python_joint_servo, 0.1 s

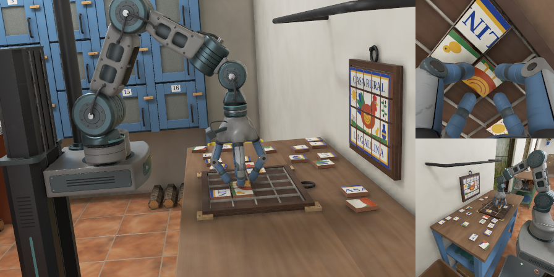R joints 80 -71 18 114 0 48 -98, 439 -219 862, 0 0 -100, 1 100 0, 46, tips 0 -33 158, 32 0 157, 0 32 158, -32 0 158. Torso joints 539. Base. Camera 354 -1337 1224, 1 97 -22, 100 -3 -8
arm.servo_j([1.392, -1.232, 0.319, 1.984, -0.005, 0.838, -1.716])
arm.gripper.move(0.046)
arm.move_thumb(0.000, -0.033, 0.158)
arm.move_index(0.032, 0.000, 0.157)
arm.move_middle(0.000, 0.032, 0.158)
arm.move_ring(-0.032, 0.000, 0.158)
torso.move(0.539)
base.move(0.000, 0.000, 0.000)

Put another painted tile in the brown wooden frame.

arm.servo_j([1.362, -1.271, 0.275, 2.014, -0.005, 0.852, -1.655])
arm.move_thumb(0.000, -0.032, 0.157)
arm.move_middle(0.000, 0.033, 0.158)
arm.move_ring(-0.033, 0.000, 0.158)
